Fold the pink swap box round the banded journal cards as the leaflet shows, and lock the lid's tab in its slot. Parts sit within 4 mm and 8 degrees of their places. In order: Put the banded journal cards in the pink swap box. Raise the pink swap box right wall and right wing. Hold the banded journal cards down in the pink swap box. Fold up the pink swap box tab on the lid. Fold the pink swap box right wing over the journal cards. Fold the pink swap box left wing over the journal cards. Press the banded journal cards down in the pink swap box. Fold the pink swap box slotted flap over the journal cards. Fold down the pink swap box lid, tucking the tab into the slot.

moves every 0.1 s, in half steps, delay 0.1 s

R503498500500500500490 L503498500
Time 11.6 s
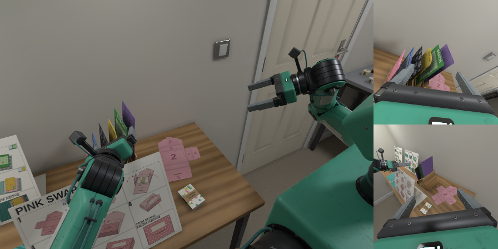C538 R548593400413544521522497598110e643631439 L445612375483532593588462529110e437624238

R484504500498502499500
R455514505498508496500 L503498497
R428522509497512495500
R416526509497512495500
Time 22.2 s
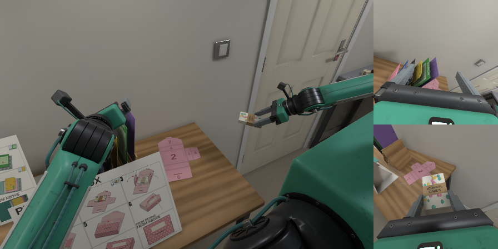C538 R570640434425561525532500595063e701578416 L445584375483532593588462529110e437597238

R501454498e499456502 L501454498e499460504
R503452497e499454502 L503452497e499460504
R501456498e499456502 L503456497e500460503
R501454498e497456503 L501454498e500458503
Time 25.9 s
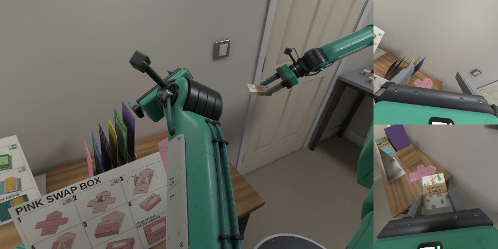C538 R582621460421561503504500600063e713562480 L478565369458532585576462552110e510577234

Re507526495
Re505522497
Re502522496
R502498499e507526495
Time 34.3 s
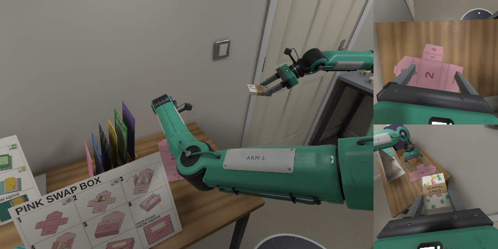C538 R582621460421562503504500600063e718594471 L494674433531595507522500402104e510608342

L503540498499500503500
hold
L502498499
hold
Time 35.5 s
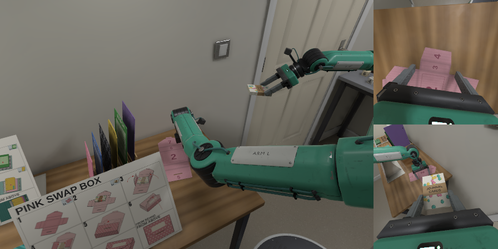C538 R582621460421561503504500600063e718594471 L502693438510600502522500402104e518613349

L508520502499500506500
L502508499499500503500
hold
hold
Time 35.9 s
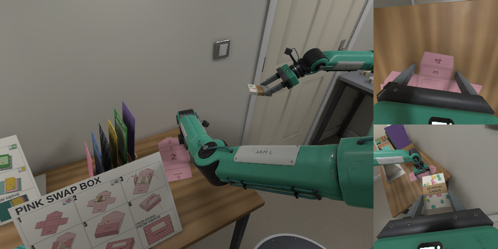C538 R582621460421561503504500600063e717594471 L503695438506600502522500402103e519613350

hold
L503508498499500498478
hold
hold
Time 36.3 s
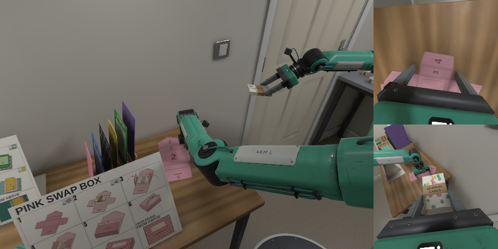C538 R582621460421561503504500600063e717594471 L503695439506600502522500402085e519613350

hold
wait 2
L502502496502500492500
L502496496503500483500
L504494495504500481500
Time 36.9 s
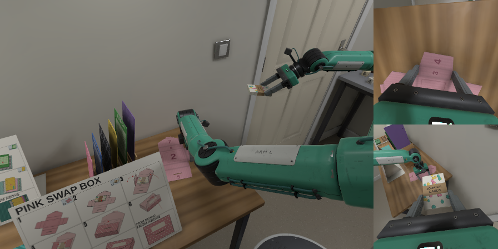C538 R582621460421561503504500600063e718594471 L503695439509600502522500402085e519613350

L507494493505498482500
L514494488505494482500
L521494481505492482500
L530496477505488482500e496526466
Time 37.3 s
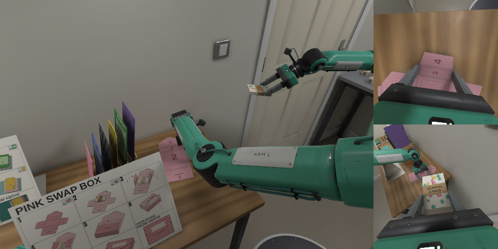C538 R582621460421561503504500600063e718594471 L505694438523597506525500403085e518615347

L538496474505486482500
L543496470506484484500
L546496465507480483500
L551496462507478483500
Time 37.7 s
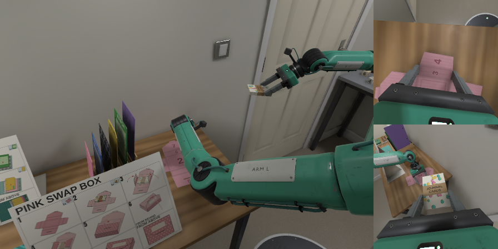C538 R582621460421561503504500600063e718594471 L513693432533593513535500406085e516622334

L555494460507478483500
L558496457509476482500
L558496457510474483500
L557496456510476486500
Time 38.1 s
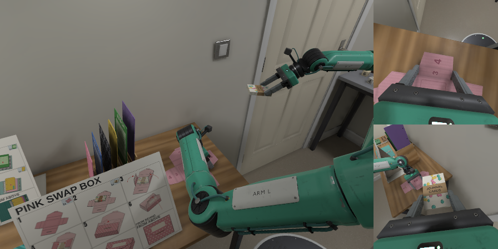C538 R582621460421561503504500600063e718594471 L525693423541588525552500414085e516630316

L557498456510476486500e522536419
L556498454511476485500
L554496455514476485500
L552496456512476486500
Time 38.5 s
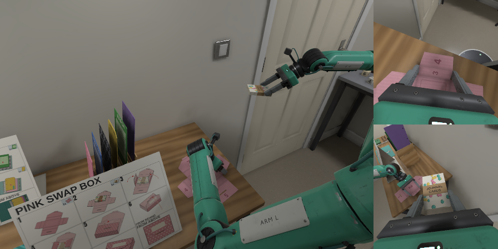C538 R582621460421561503504500600063e718594471 L537692414544581539566500425085e520636297

L547496460512478486500
L544498462515482487500
L536498465514484488500
L530496469514486488500
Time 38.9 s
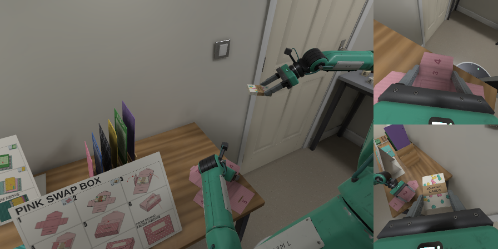C538 R582621460421561503504500600063e718594471 L546691406544572554577500437085e526640282

L526496475515488490500
L518498480515492490500
L512498486515494490500
L507498493515498490500
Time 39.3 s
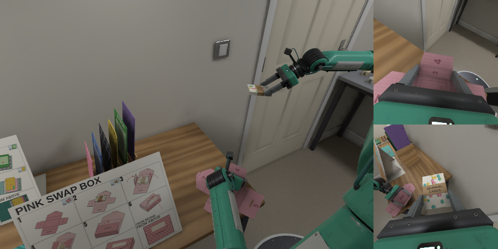C538 R582621460421561503504500600063e718594471 L551691401545563564582500443085e531641273

L501496494515500490500
hold
hold
hold
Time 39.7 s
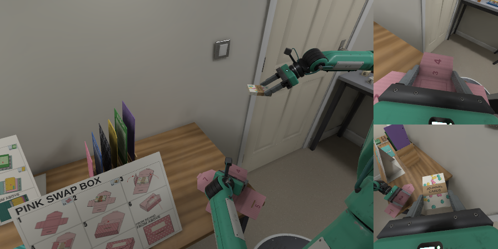C538 R582621460421562503504500600063e717594471 L551691400547555569582500443085e533641271

hold
hold
L502500499502500499513
hold
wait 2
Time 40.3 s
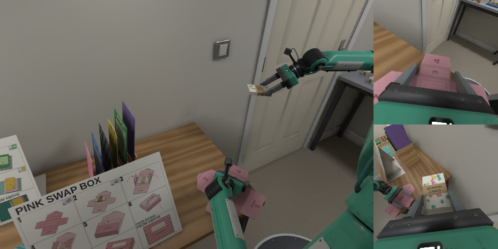C538 R582621460421562503504500600063e717594471 L551691401548554569582500443098e533642271

L500498500495500503500
L502502503489500508500
L507506507484500511500
L508508509480500514500
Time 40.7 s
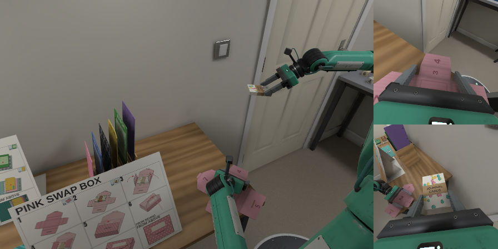C538 R582621460421562503504500600063e718594471 L552692402545562565582500443098e531641274

L507506510479500515500
L506504508481500515500
L505502504488500511500
L503500501493500505500
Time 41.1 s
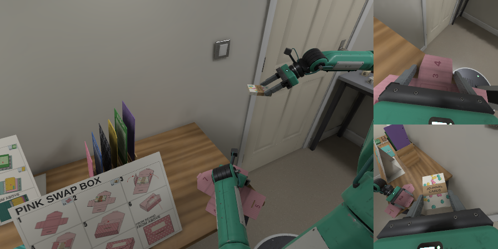C538 R582621460421561503504500600063e717594471 L553693403538574556582500443098e529641280

hold
hold
L502500499500498500483
hold
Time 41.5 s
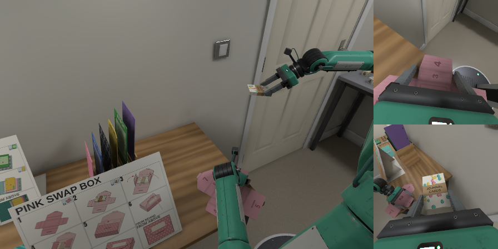C538 R582621460421562503504500600063e718594471 L553693404537575555583500444097e529642281

hold
hold
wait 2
L503492498509502513500
L503486498517502525500
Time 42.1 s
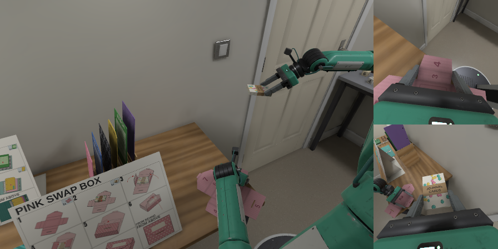C538 R582621460421562503504500600063e718594471 L553692404535575557582504444085e530642280

L504482495521500530500
L505482494523500530500
L505484494522500528500
L507484495521500530500
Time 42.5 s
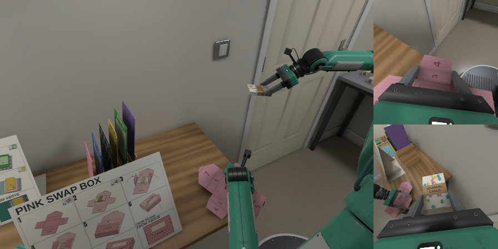C538 R582621460421561503504500600063e718594471 L554689403519571568579530446085e534643273

L508484494521500530500
L508486494519500528500
L505492494513500518500
hold
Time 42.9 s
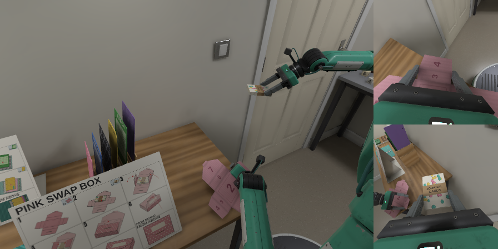C538 R582621460421561503504500600063e717594471 L556686402507564576571551451085e542645267

L500498500
hold
hold
L497506499492500489500
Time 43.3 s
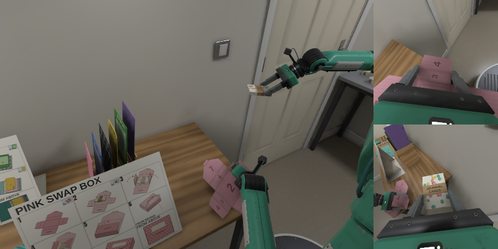C538 R582621460421562503504500600063e717594471 L556686402506564576571551451085e542646267

L494512502484500477500
L491514501479500470500
L491514501478500469500
L494514502479500470500
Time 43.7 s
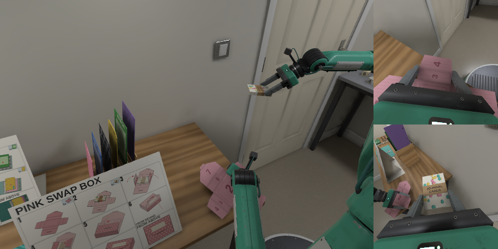C538 R582621460421562503504500600063e717594471 L554689403520572567579528446085e534643274

L496514501481500472500
L497512499479500470500
L497510499479500470500
L497500499481500469500
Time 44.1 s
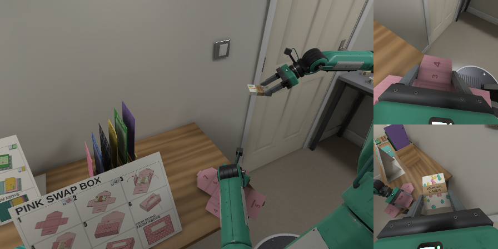C538 R582621460421561503504500600063e717594471 L553692403537575555582502443085e529641280

L498488501481498469500
L497482502479500470500
L496482501479500470500
L494484502479500470500
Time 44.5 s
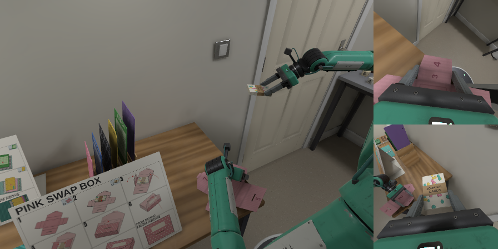C538 R582621460421562503504500600063e718594471 L553690404553572545580474446085e525640287

L494486502479500470500
L494486502479500470500
L492486503479500470500
L491486504478500469500
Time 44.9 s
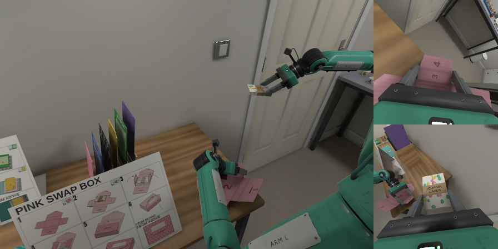C538 R582621460421562503504500600063e718594471 L551687405569564534571449451085e523639294

L493488505481500472500
L497492502489500484500
L499498498498500497500
L504504495508500511500
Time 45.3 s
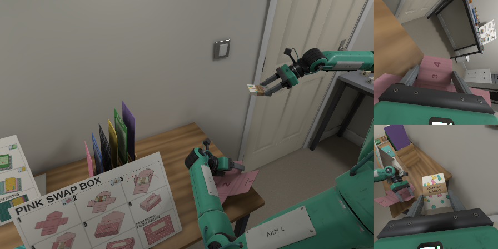C538 R582621460421562503504500600063e718594471 L550685406577558528564436457085e523638299

L509510492517500525500
L510512490521500530500
L509512492521500530500
L507514493521500530500
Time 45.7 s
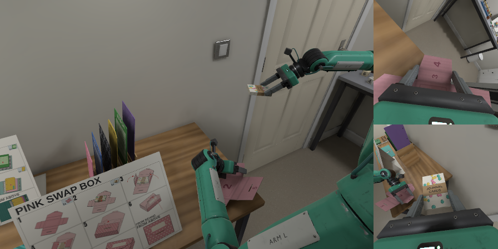C538 R582621460421561503504500600063e718594471 L552688405564568537575457449085e523639292

L507514493522500531500
L505514494521500530500
L507514495521500530500
L507514495521500530500
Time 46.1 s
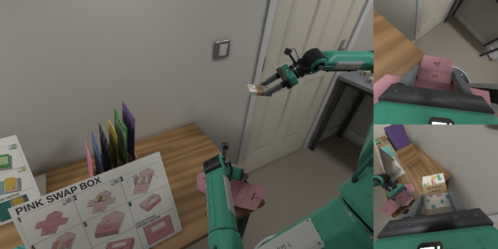C538 R582621460421561503504500600063e718594471 L553691404548574548582483445085e525639285

L505512497519500528500
L502508496513500518500
L501502497
hold
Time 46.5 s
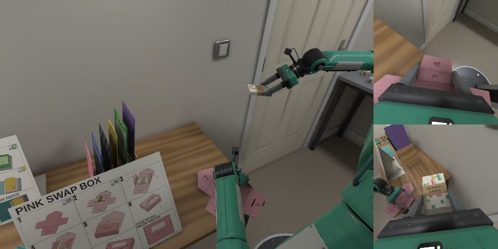C538 R582621460421561503504500600063e718594471 L553693404537575555583500444085e527640281

hold
hold
L501500497502500499519
hold
hold
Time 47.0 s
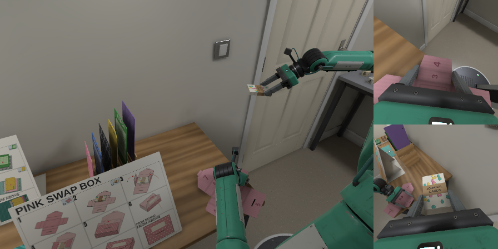C538 R582621460421561503504500600063e717594471 L554693403538574555583500444101e527640280

hold
L499496498
L490484482
L478472464503502498500e489482464
L464474445505500497500
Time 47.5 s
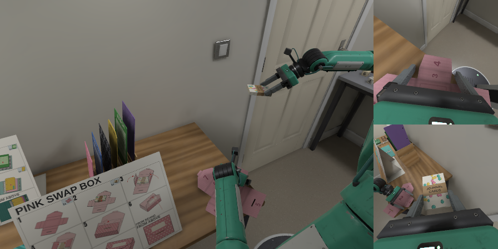C538 R582621460421561503504500600063e718594471 L552691401538574556583500444104e526638277

L455484432505500497500
L449492423
L451498422503500498500
L449500423503500498500
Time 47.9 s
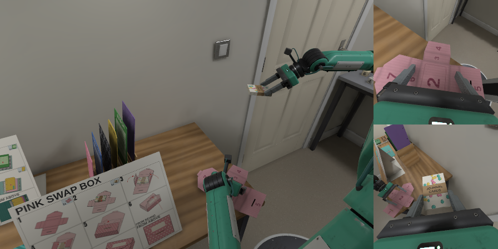C538 R582621460421561503504500600063e718594471 L542688387539572558583500444104e522629261

L453504428503500498500
L463512443
L474522455502500499500
L486522476
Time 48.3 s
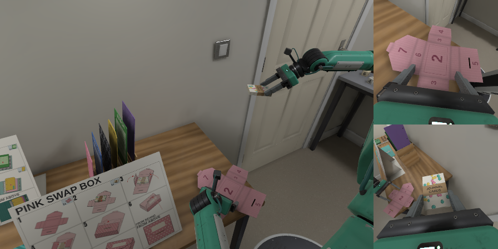C538 R582621460421562503504500600063e718594471 L533690373540570559583500444104e522623252

L495518489
L499510496
L500504497
hold
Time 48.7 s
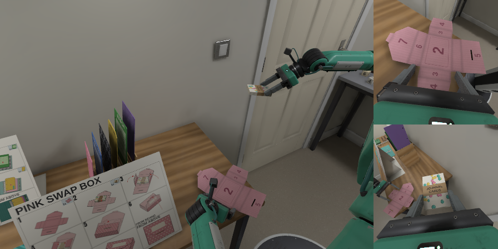C538 R582621460421561503504500600063e717594471 L531693371541569560583500444104e522623251

hold
L501504497498500501478
hold
hold
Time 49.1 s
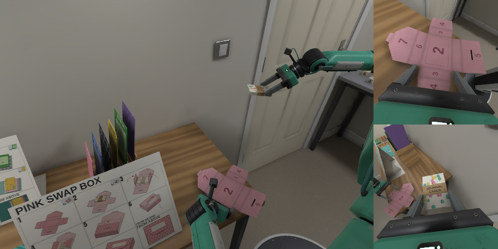C538 R582621460421562503504500600063e717594471 L531693371540569560583500444085e522623251

hold
hold
L500504500500500500496
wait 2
L502504499
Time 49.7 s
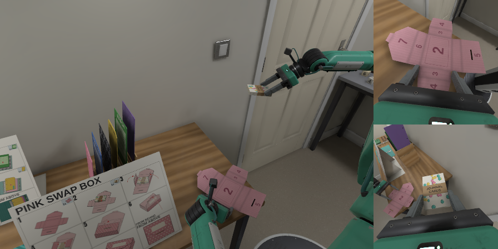C538 R582621460421562503504500600063e717594471 L531693371541569560583500444085e522623251

L502504499495500503500
L503500501485500510500
L504494502475500517500
L504492502470500521500
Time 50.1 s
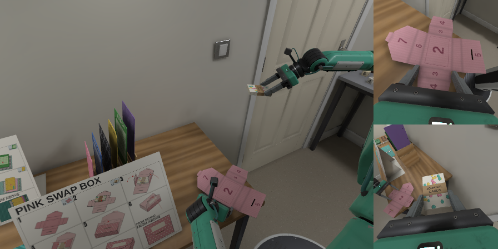C538 R582621460421562503504500600063e717594471 L531693371537575554583500444085e520622254

L504492502469500522500
L503494500469500522500
L503494501469500522500
L502496503469500522500
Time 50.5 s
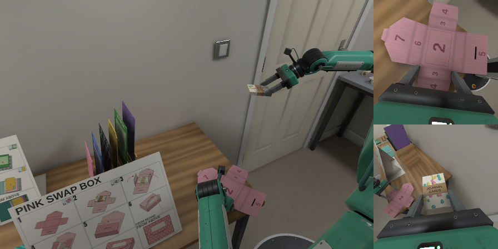C538 R582621460421562503504500600063e717594471 L532692371524590535583500444085e517624262

L502496503469500522500
L504496502468500520500
L504496502468500520500
L504496502469500522500
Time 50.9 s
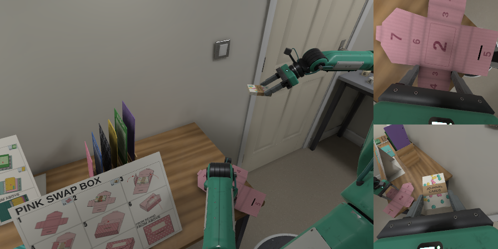C538 R582621460421562503504500600063e717594471 L532691372509599513583500444085e515628275

L501496502472502519500
L500498500484502511500
hold
hold
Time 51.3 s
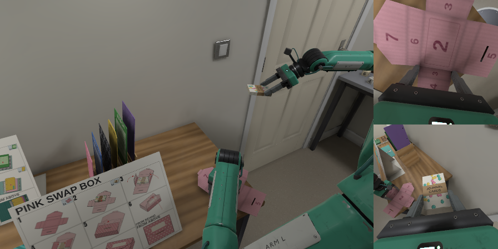C538 R582621460421561503504500600063e718594471 L532691373498600497582500443085e515630283

L503498498500500500515
hold
hold
hold
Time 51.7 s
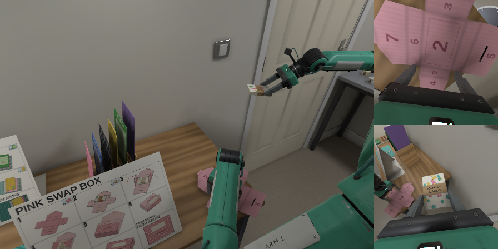C538 R582621460421562503504500600063e718594471 L532691373498600497582500443100e515630283

hold
R495506482500492500500 L498490497507500495500
R486522459500482500500 L495476493515500490500
R479534439502474499500 L496468491521500485500
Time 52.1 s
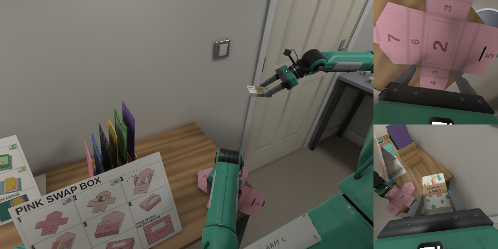C538 R581623456421562498497500600063e716596471 L532689372501600502582500443100e514628280

R476540427501470497500 L494466492526500482500
R472544422501466497500 L497470495530500479500
R472544422502464496500 L497476499530500479500
R474546421502464496500 L498480501530500479500
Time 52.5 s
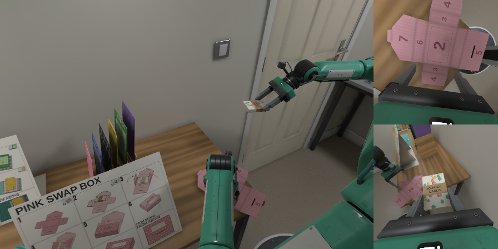C538 R575633440425563480473499596063e707606471 L531682372516596522582500443100e514623267

R475546422500466497500 L497480502531498481500
R475546422500466497500 L497480502532498480500
R475544422502466499500 L497478502531500478500
R475544422501464497500e434534497 L497480502528500481500
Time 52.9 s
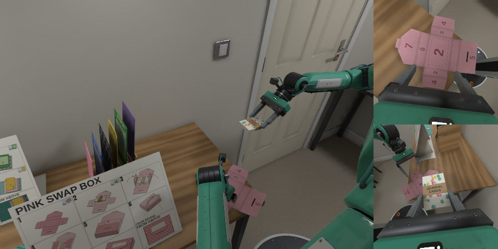C538 R569643424434565462449499586063e695615469 L530678373530585543583500444100e515618257

R476544424500464497500 L497482502523500484500
R477544426502466496500 L498488501516500489500
R477544426503466498500
R477546428502468499500 L502498499
